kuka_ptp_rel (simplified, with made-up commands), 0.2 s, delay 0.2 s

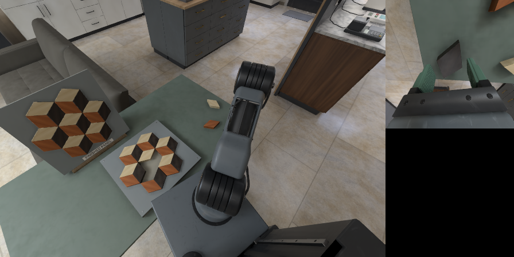R joints 53 54 86 0 40 7, 370 -417 882, 0 0 -100, 87 50 0, 68. Torso joints 583. Base. Camera 1 128 1600, 48 -31 -82, -54 -84 0

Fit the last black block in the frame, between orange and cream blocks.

PTP_REL {A1 -0.04, A2 0.32, A3 -0.08, A4 0.00, A5 -0.24, A6 0.05}
